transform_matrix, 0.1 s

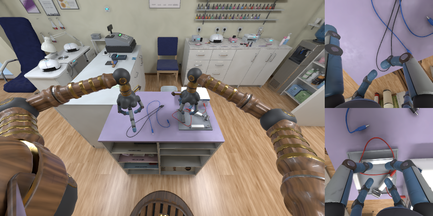R 708 -61 86, 0 0 -100, 78 -63 0, 56, tips 0 -38 179, 38 0 179, 0 38 179, -38 0 179. L 576 301 122, 3 1 -100, 43 -90 0, 20, tips 0 20 163, 140 0 163, 0 -20 163, -144 0 159. Base. Camera 117 16 702, 68 12 -72, 17 -98 0
right matrix: 0.632 0.775 -0.003 0.708 0.775 -0.632 -0.003 -0.061 -0.004 -0.001 -1.000 0.086; gripper: 0.056; thumb: 0.000 -0.038 0.179; index: 0.038 0.000 0.179; middle: 0.000 0.038 0.179; ring: -0.038 0.000 0.179
left matrix: 0.900 0.435 0.030 0.576 0.434 -0.901 0.013 0.301 0.033 0.001 -0.999 0.122; gripper: 0.020; thumb: 0.000 0.020 0.163; index: 0.140 0.000 0.163; middle: 0.000 -0.020 0.163; ring: -0.144 0.000 0.159
base: 0.000 0.000 0.000

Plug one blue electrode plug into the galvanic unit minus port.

right matrix: 0.576 0.817 -0.004 0.701 0.817 -0.576 -0.004 -0.046 -0.005 -0.001 -1.000 0.085
left matrix: 0.900 0.435 0.030 0.576 0.435 -0.901 0.013 0.300 0.033 0.001 -0.999 0.122; thumb: 0.000 0.020 0.162; index: 0.146 0.000 0.157; ring: -0.146 0.000 0.158
